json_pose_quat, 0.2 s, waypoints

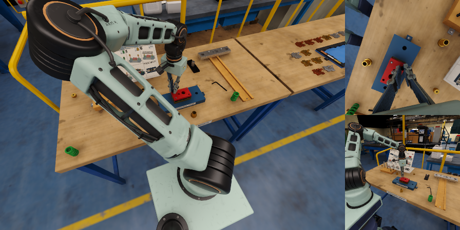R 448 -61 92, 0 1 -100, 75 66 1, 11. Base. Camera -15 112 624, 50 -18 -85, -34 -94 0
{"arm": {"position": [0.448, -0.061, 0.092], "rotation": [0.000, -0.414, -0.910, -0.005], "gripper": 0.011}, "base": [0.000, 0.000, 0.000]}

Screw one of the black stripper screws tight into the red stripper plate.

{"arm": {"position": [0.448, -0.061, 0.090], "rotation": [0.001, -0.291, -0.957, -0.005], "gripper": 0.022}}
